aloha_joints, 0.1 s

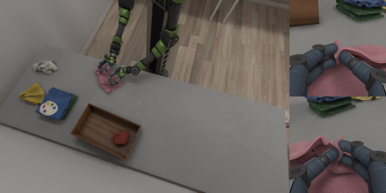R joints -22 -11 68 143 -25 -49, 517 -74 834, 96 -6 -27, -6 -100 0, 0, tips 0 -6 145, 12 9 147, -12 9 146. L joints -15 -9 67 121 -34 -33, 527 73 834, 96 -6 -26, -6 -100 0, 1, tips 0 9 146, 12 -9 148, -12 -9 147. Torso joints 744. Base. Camera 651 619 1835, -23 -25 -94, -74 68 1
[-0.266, -0.163, 1.163, 2.121, -0.597, -0.575, 0.01, 0.000, 0.009, 0.146, 0.012, -0.009, 0.148, -0.012, -0.009, 0.147, -0.392, -0.188, 1.189, 2.499, -0.439, -0.855, 0.00, 0.000, -0.006, 0.145, 0.012, 0.009, 0.147, -0.012, 0.009, 0.146, 0.744, 0.000, 0.000, 0.000]

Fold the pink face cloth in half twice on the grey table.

[-0.265, -0.167, 1.159, 2.137, -0.605, -0.597, 0.00, 0.000, -0.018, 0.129, 0.012, 0.015, 0.136, -0.012, 0.013, 0.136, -0.394, -0.189, 1.179, 2.521, -0.450, -0.879, 0.00, 0.000, 0.019, 0.129, 0.012, -0.012, 0.137, -0.012, -0.010, 0.137, 0.744, 0.000, 0.000, 0.000]
